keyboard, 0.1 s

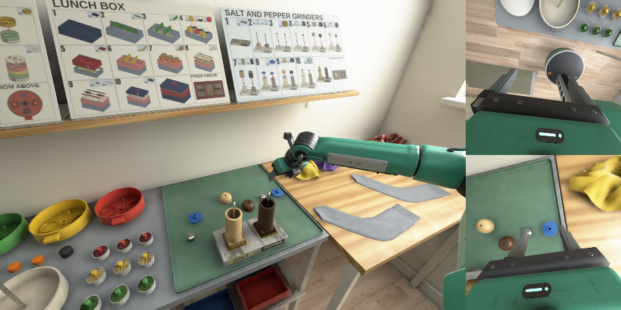R 182 454 616, -19 87 45, 93 0 37, 65. L -460 232 28, 0 100 0, 93 0 37, 110. Base. Head -22 30. Camera 568, 0 50 86, 100 0 0

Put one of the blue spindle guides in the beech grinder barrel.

R> d1 f14 w2
